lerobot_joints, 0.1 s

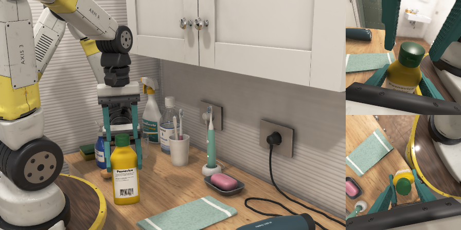R joints -13 -7 11 133 -9 57 -38, 351 -66 208, 0 0 -100, -92 39 0, 61. L joints -8 28 -6 136 60 63 20, 346 -77 121, -34 -82 -47, -92 39 0, 74. Camera -61 -1029 549, 50 83 -27, 85 -52 -4
{"right_j1.pos": -13.1, "right_j2.pos": -6.7, "right_j3.pos": 11.3, "right_j4.pos": 133.2, "right_j5.pos": -8.8, "right_j6.pos": 57.2, "right_j7.pos": -38.1, "right_grip.pos": 56, "left_j1.pos": -8.4, "left_j2.pos": 28.2, "left_j3.pos": -5.8, "left_j4.pos": 135.5, "left_j5.pos": 60.2, "left_j6.pos": 63.4, "left_j7.pos": 20.3, "left_grip.pos": 68}

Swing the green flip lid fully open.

{"right_j1.pos": -13.1, "right_j2.pos": -6.7, "right_j3.pos": 11.3, "right_j4.pos": 133.2, "right_j5.pos": -8.8, "right_j6.pos": 57.2, "right_j7.pos": -38.1, "right_grip.pos": 31, "left_j1.pos": -8.3, "left_j2.pos": 28.8, "left_j3.pos": -5.8, "left_j4.pos": 135.6, "left_j5.pos": 60.5, "left_j6.pos": 63.1, "left_j7.pos": 19.6, "left_grip.pos": 60}
